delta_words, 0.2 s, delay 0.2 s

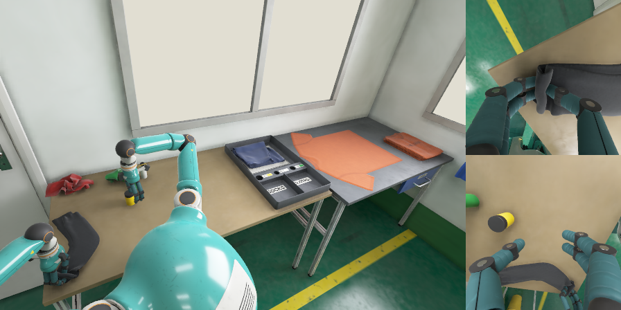R -369 775 805, 0 100 -1, 68 -1 -73, 59, tips 0 -39 145, 12 37 147, -12 38 147. L -546 913 505, 0 100 1, -1 -1 100, 9, tips 0 11 141, 12 -15 144, -12 -15 144. Base. Camera 1727, 5 55 83, 100 -8 0

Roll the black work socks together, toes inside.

R right 0 open 1t500500500i500500500m500500500 L down 2 away 5 tipaway 0 open 18t500511505i500494503m500494503 B500500500
